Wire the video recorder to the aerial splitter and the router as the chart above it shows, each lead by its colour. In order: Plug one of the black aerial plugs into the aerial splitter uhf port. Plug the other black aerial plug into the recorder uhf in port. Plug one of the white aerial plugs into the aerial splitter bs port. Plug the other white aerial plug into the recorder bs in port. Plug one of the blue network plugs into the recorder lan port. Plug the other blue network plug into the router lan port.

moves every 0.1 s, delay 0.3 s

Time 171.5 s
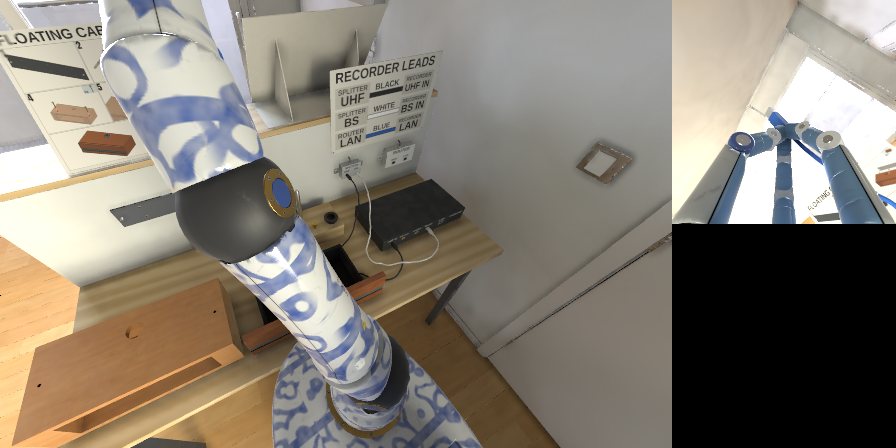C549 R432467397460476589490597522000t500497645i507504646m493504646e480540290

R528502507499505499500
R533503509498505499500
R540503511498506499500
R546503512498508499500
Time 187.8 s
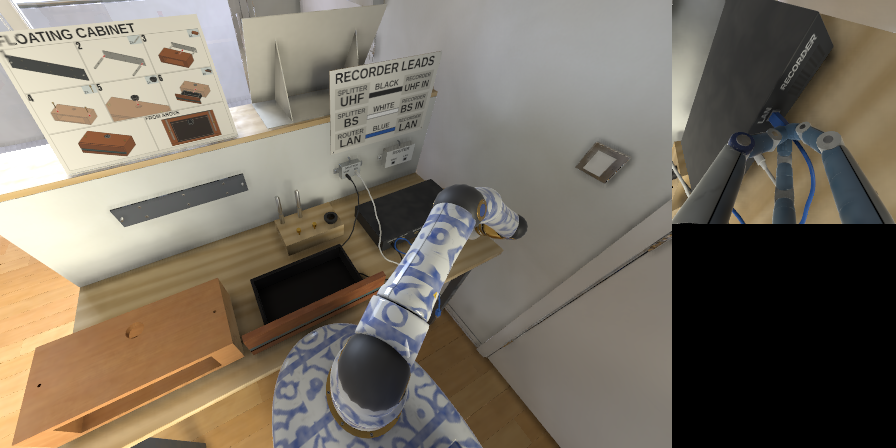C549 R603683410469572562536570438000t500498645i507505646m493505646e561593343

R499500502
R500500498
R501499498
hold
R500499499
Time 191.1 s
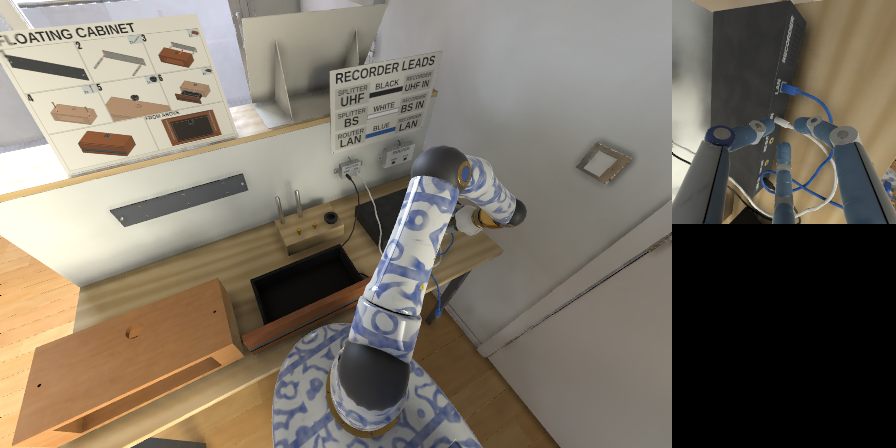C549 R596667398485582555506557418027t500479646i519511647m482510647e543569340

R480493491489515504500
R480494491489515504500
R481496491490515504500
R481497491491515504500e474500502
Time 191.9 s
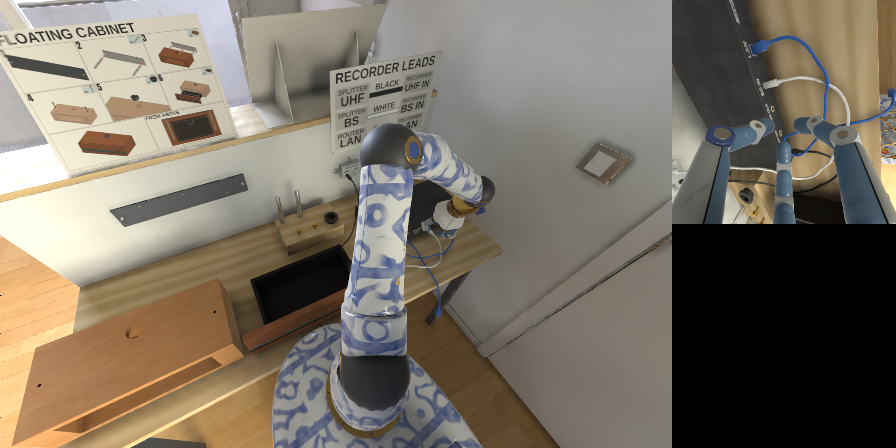C549 R579661389495594534462530412027t500479646i519511647m482510647e520560339

R488510495493516504500
R490512496493516505500
R492515496494516505500
R495517497495516504500
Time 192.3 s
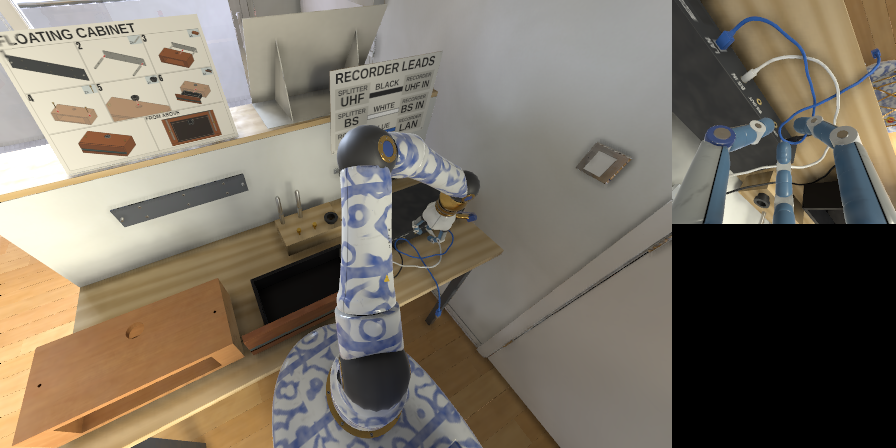C549 R572663386496597523441517421027t500479646i519511647m482510647e512561341

R497515499496513503500
R498512499497509503500
R499507499499505502500
hold
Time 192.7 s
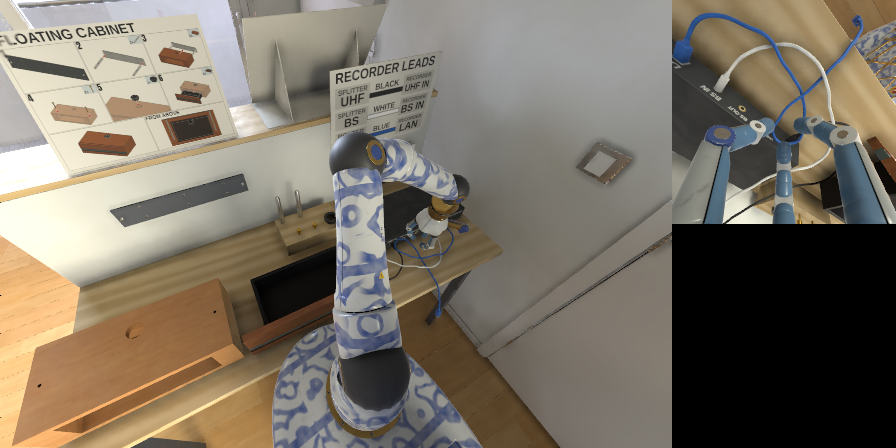C549 R569670384494599516422506437027t500479646i519511647m482510647e509567344

R500500500
hold
hold
hold
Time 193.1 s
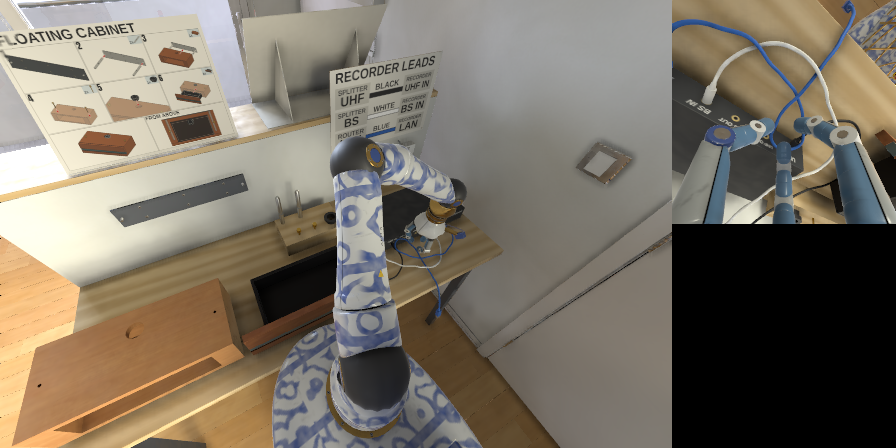C549 R568673384493599514417502444027t500479646i519511647m482510647e509569346

R500503501
R500507501500499500500
R500512502500498500500
R499516503500497499500
R500518503500496499500
R500517503501497500500
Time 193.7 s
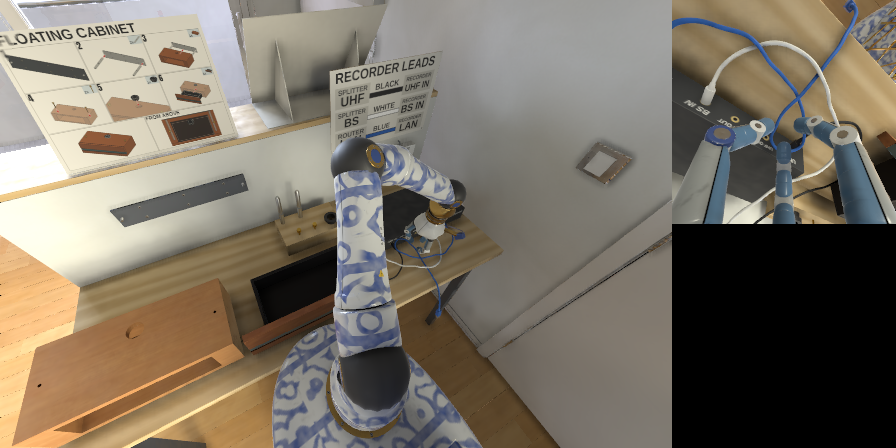C549 R568675384493599514417502444027t500479646i519511647m482510647e510570347

R500513502501498500500
R499508501
R499504500500499499500
R500501500
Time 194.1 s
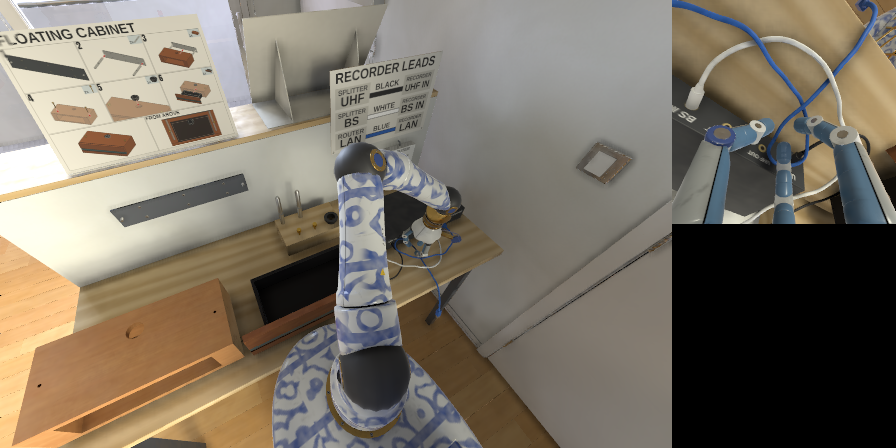C549 R568683385493599514420502440027t500479646i519511647m482510647e512575350

hold
hold
Rt500502500i497499500m503499500
Rt500505500i495497500m505497500
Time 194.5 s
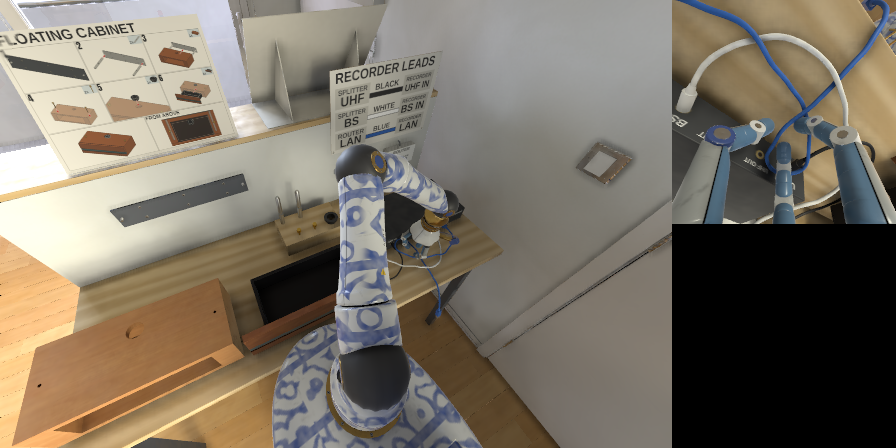C549 R568685386493599514421503439027t500479646i519511647m482510647e512576350

hold
Rt500505500i495497500m505497500
Rt500505500i495497500m505497500
Rt500505500i495497500m505497500
Rt500505500i495497499m505497499
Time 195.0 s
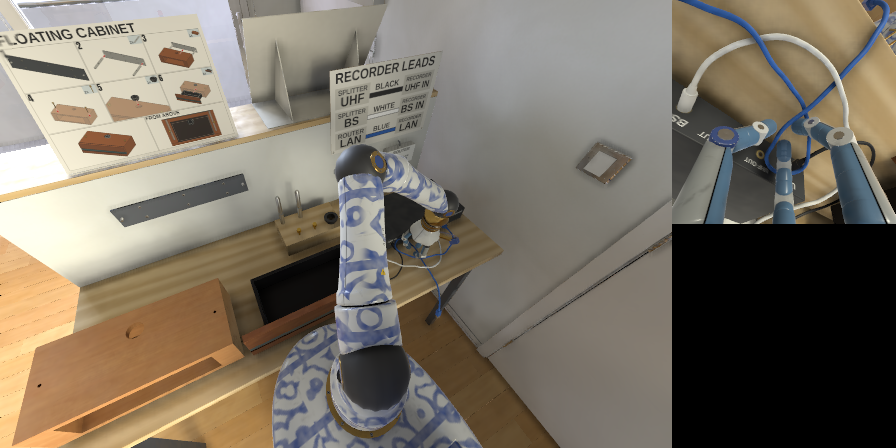C549 R568684386493599514421503439018t500483646i515509647m485508647e511576350

Rt500505500i494496499m506497499
Rt500506499i494496499m506497499
Rt500507499i494496499m506496499
Rt500502499i493495499m507495499
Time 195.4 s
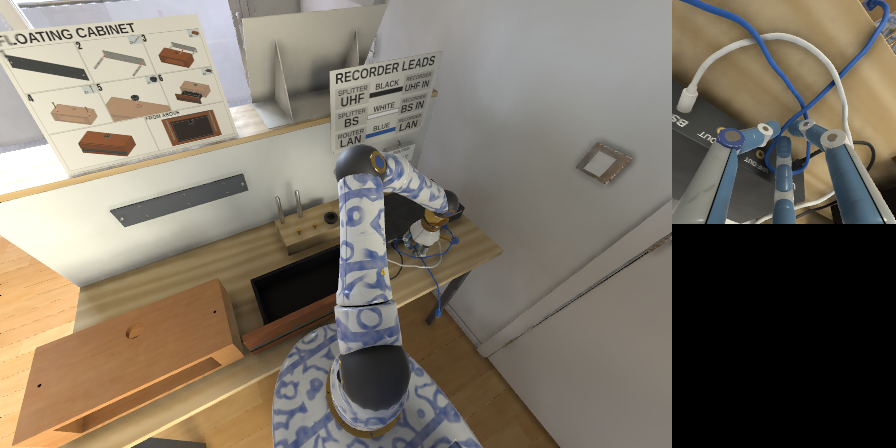C549 R568684386493599514421503439010t500487647i511507648m489506647e511576350

Rt500506497i493495496m507495496
Rt500513494i486491491m514491491
Rt500518491i481489487m518489487
Rt500518491i480488486m519488486
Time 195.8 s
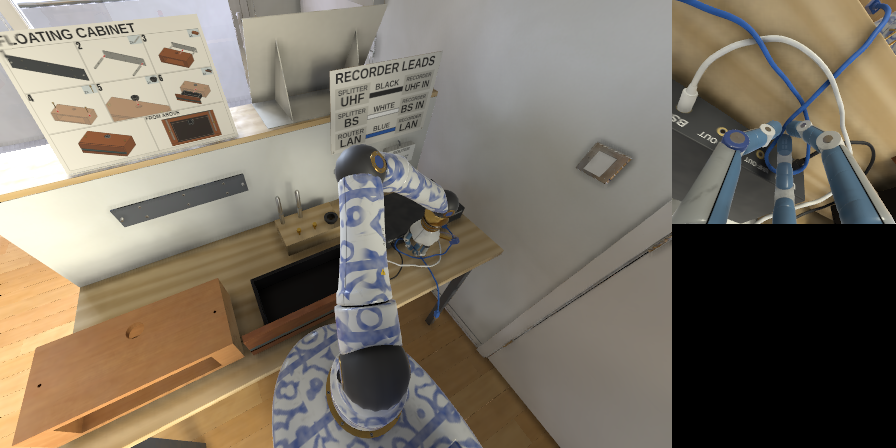C549 R568684386493599514421503439006t500488649i510506649m491506649e511576350

hold
Ri482488487
hold
Rm516488488
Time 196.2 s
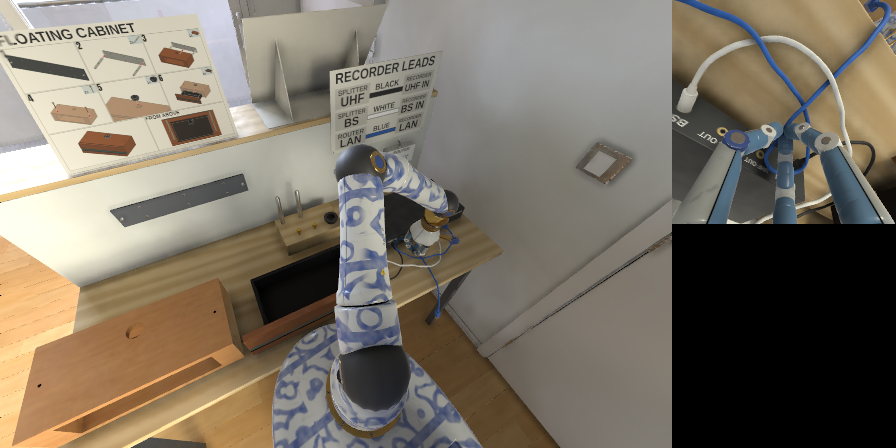C549 R568684386493599514421503439001t500490647i506506648m495505647e511576350

hold
hold
hold
hold
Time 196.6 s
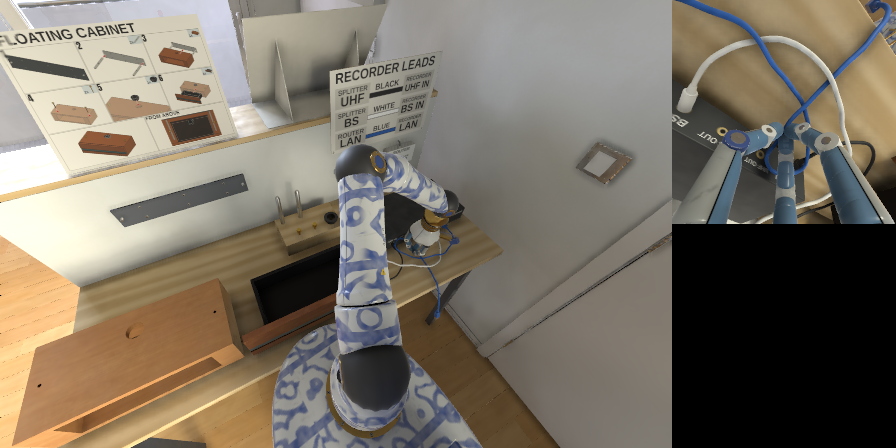C549 R568684386493599514421503439001t500490647i506506648m496505647e511576350

hold
hold
hold
hold
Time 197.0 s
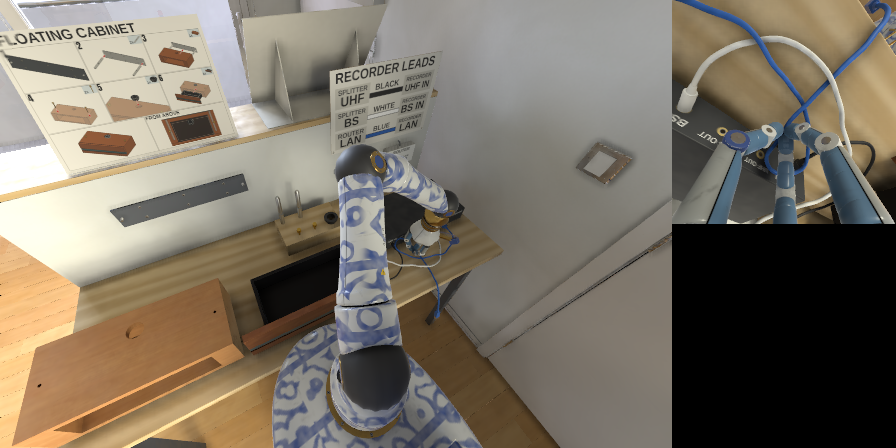C549 R568684386493599514421503439001t500490647i506506648m496505647e511576350

hold
hold
R500496502
R499491504500501500500
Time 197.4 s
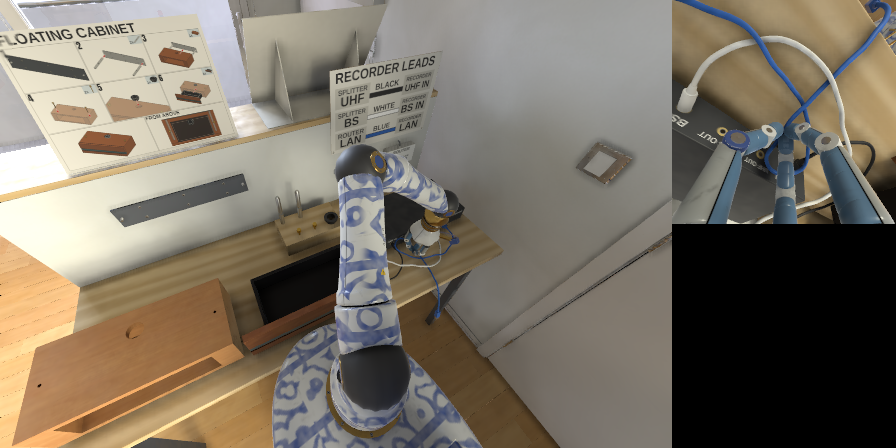C549 R568684386493599514421503439001t500490647i506506648m496505647e511576350

R497485508500503501500
R496480512500504501500
R495477515500504501500
R494477517500503500500
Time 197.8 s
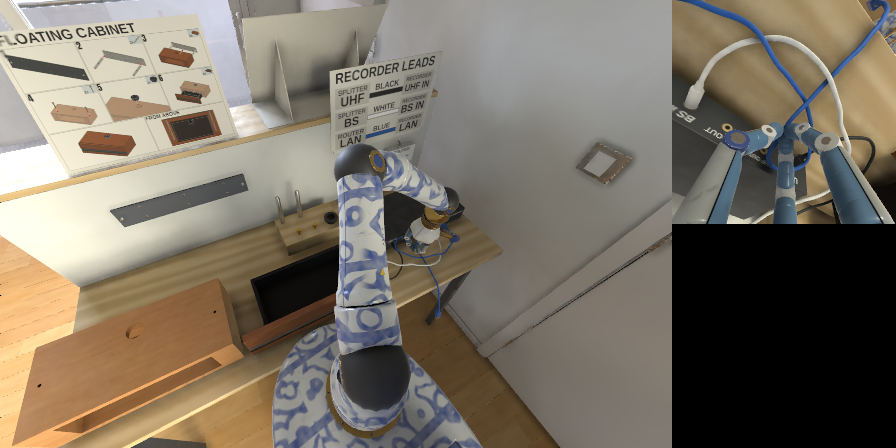C549 R567681387493599514420503440001t500490647i506506648m496505647e510574349

R492478520500502500500
R491480522
R490481524
R491482524
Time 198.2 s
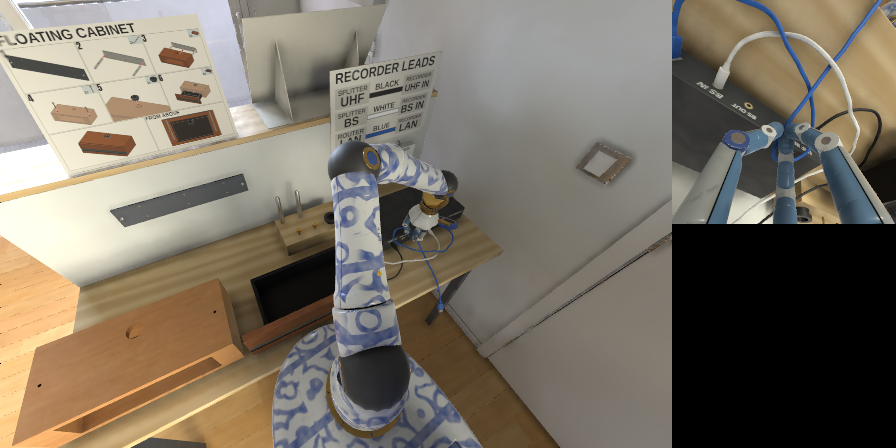C549 R565672393494599514417503444001t500490647i506506648m496505647e508572348

R492481523
R492479520500499500500
R493476513500498500500
R495472506500496500500
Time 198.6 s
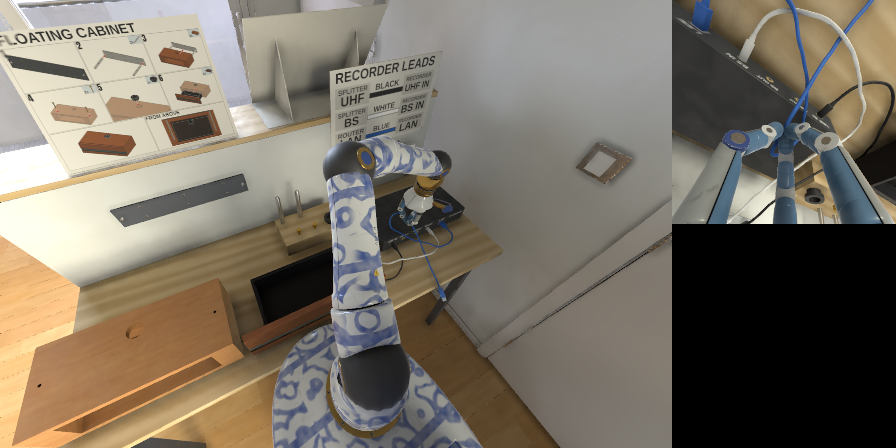C549 R561664404494599514417502444001t500490647i506506648m496505647e506573348

R498469500501495500500
R499466497501495500500
R499466496500495500500
R500466495500494499500
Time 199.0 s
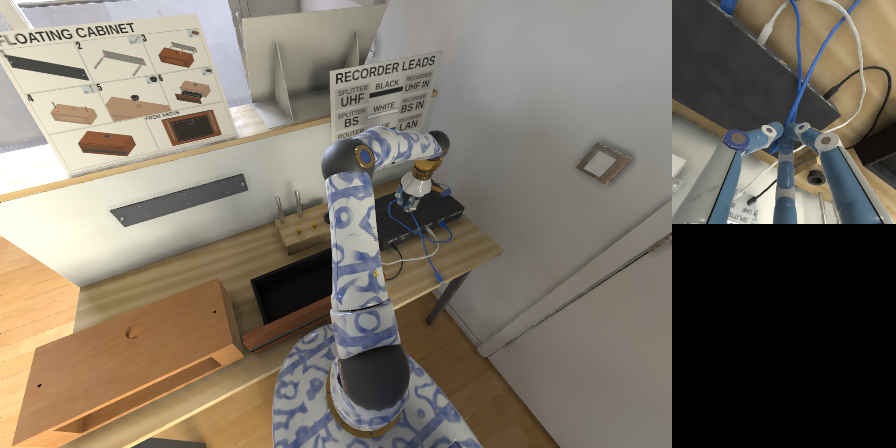C549 R559653408494599513419503441001t500490647i506506648m496505647e505571347

R500465493500493499500
R500463491500493499500
R502462489500493499500
R503461487500492499500
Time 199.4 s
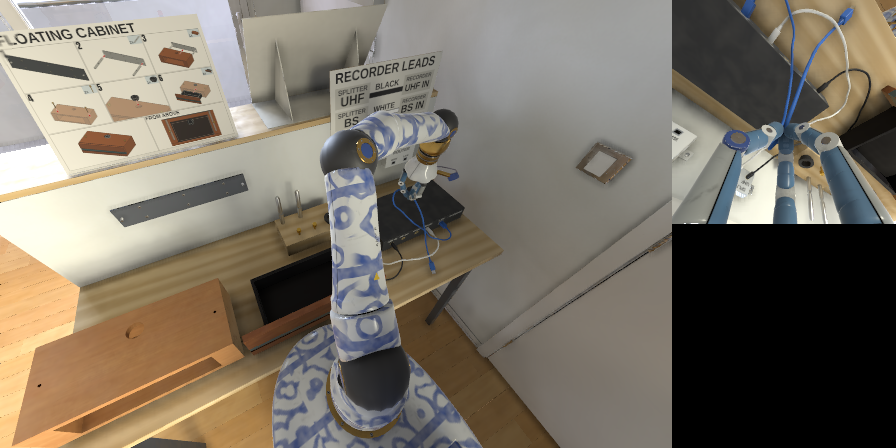C549 R558638406493599514425504435001t500490647i506506648m496505647e505564342

R503461486499492499500
R502464487499492499500
R502474490499494500500
R502482493500496500500
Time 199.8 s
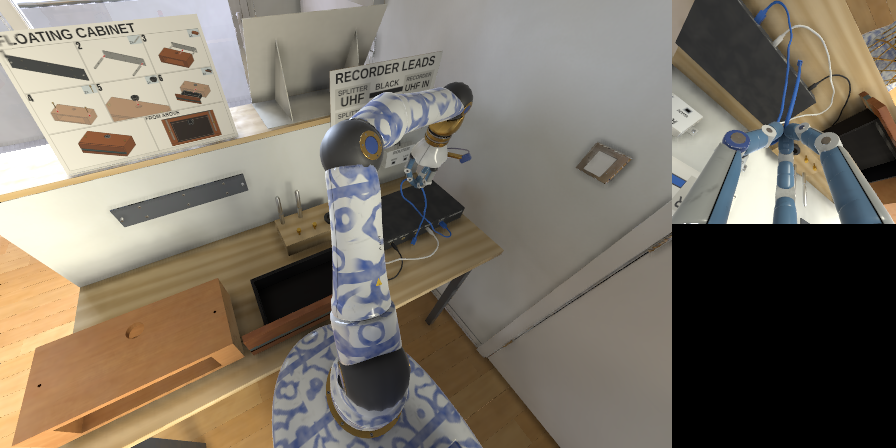C549 R559621401494599514433506426001t500490647i506506648m496505647e506557336

R501492497
hold
hold
R500499500
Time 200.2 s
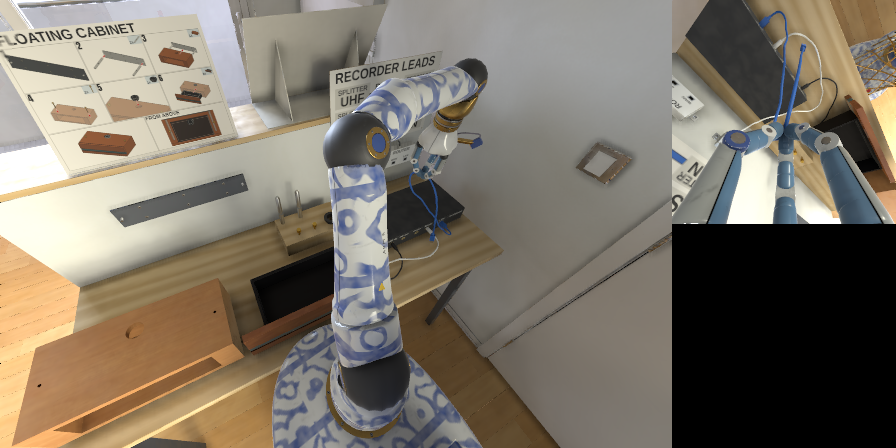C549 R560611397494599513438506421001t500490647i506506648m496505647e507552331

hold
hold
hold
R500500500
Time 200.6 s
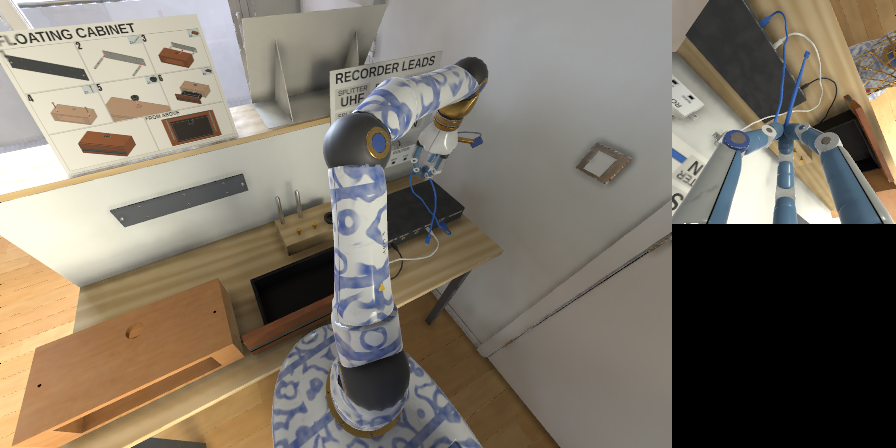C549 R560611397494599513438506421001t500490647i506506648m496505647e507552331

hold
hold
hold
hold
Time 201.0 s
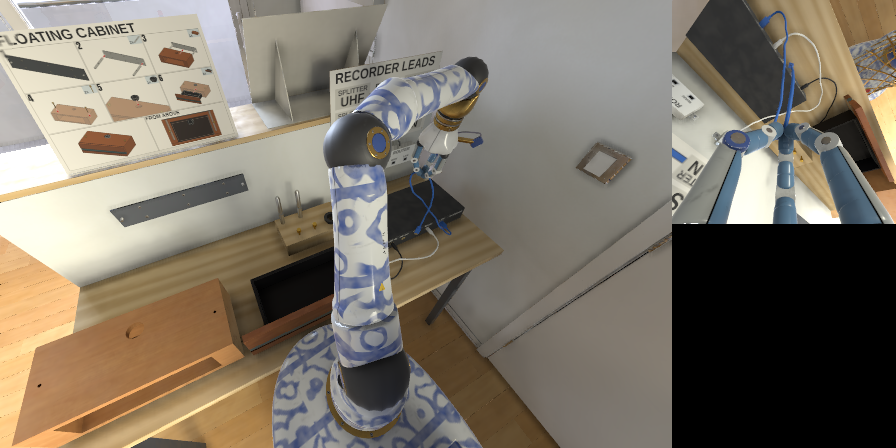C549 R560611397494599513438506421001t500490647i506506648m496505647e507552331

hold
hold
hold
hold
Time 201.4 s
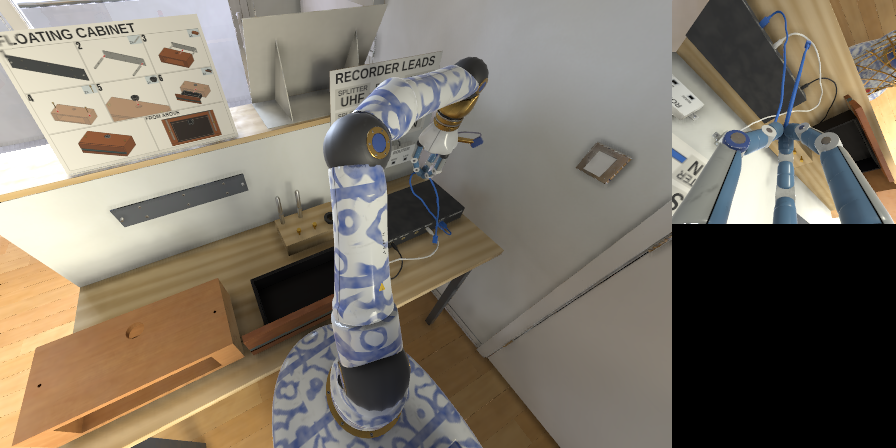C549 R560611397494599513438506421001t500490647i506506648m496505647e507552331

hold
hold
hold
hold
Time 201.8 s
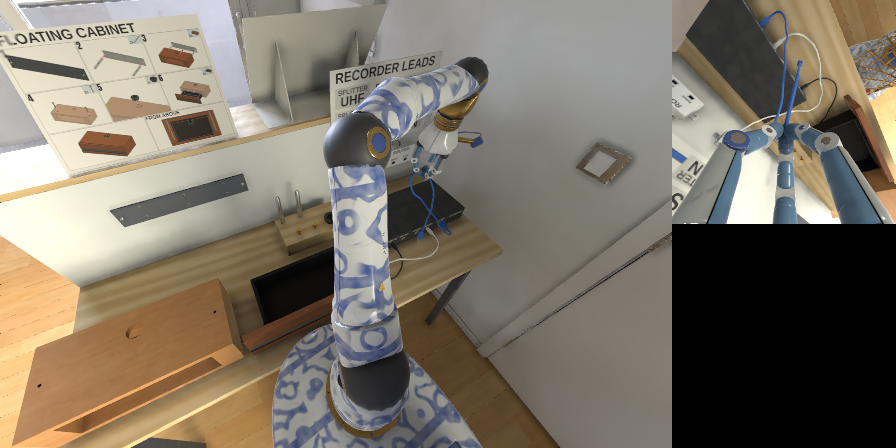C549 R560611397494599513438506421001t500490647i506506648m496505647e507552331

hold
hold
hold
hold
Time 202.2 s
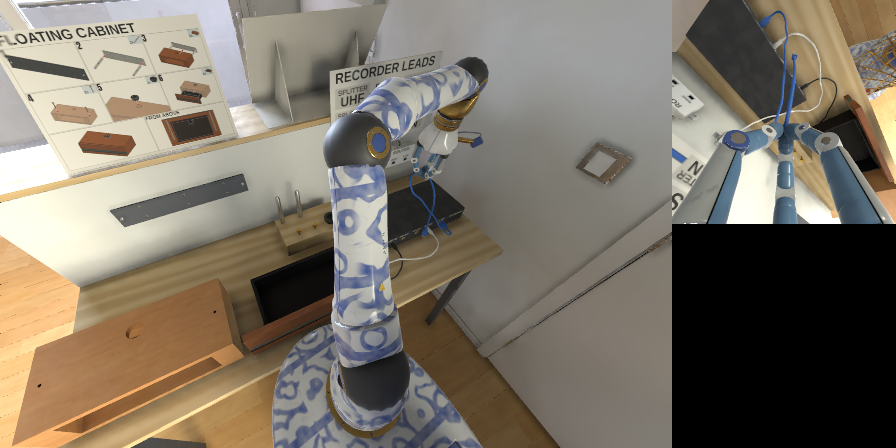C549 R560611397494599513438506421001t500490647i506506648m496505647e507552331

hold
hold
hold
hold
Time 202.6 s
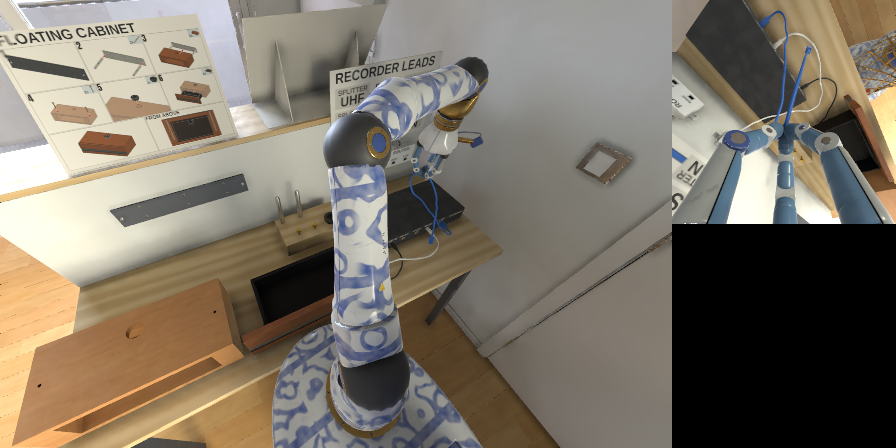C549 R560611397494599513438506421001t500490647i506506648m496505647e507552331

hold
hold
hold
hold
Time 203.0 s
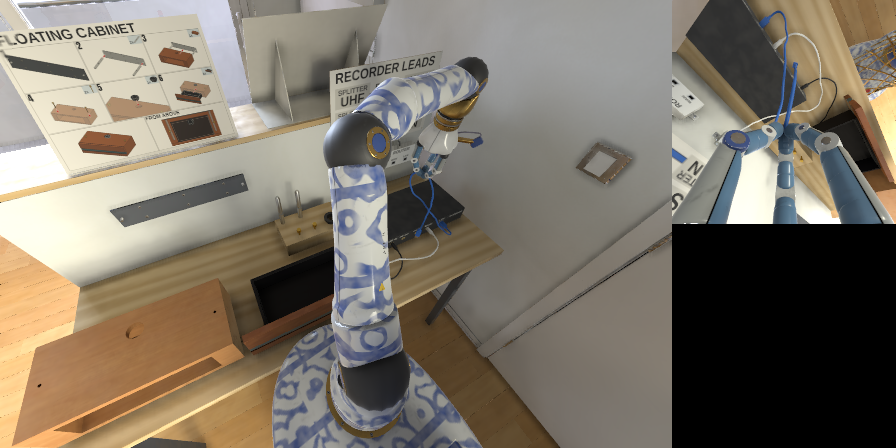C549 R560611397494599513438506421001t500490647i506506648m496505647e507552331

hold
hold
hold
hold
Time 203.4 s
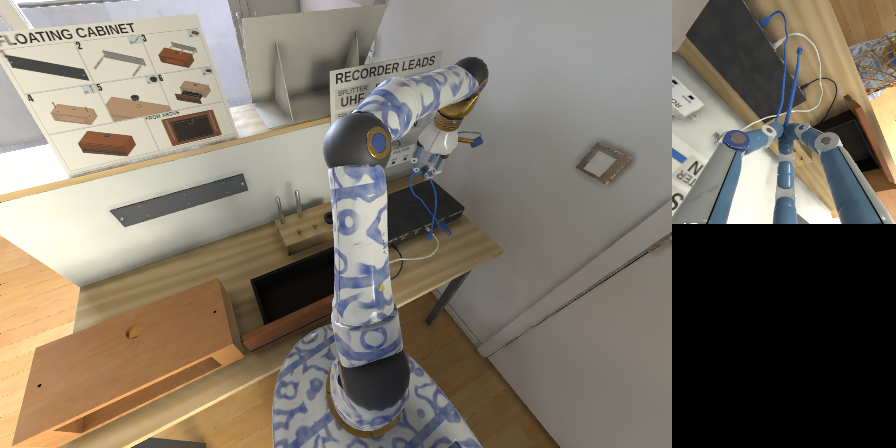C549 R560611397494599513438506421001t500490647i506506648m496505647e507552331

hold
hold
hold
hold
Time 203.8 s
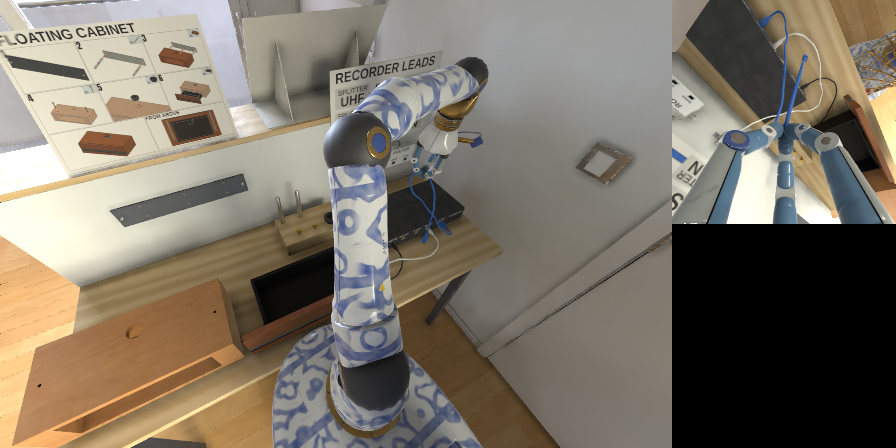C549 R560611397494599513438506421001t500490647i506506648m496505647e507552331

hold
hold
hold
hold
